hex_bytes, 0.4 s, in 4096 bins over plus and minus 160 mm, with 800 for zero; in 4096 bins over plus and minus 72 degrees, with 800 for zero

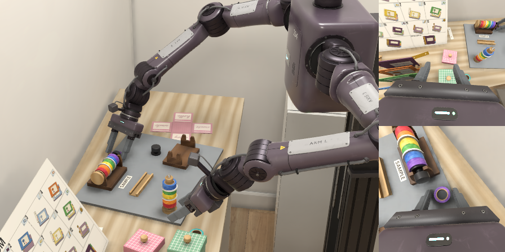R -235 1141 1769, -34 84 -42, -78 0 62, 55. L -19 963 1239, -65 71 27, 38 1 92, 58. Base. Camera 1171, 0 50 86, 100 -1 0

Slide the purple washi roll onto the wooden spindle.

800800800800800800A6F80080080080080080078C800800800
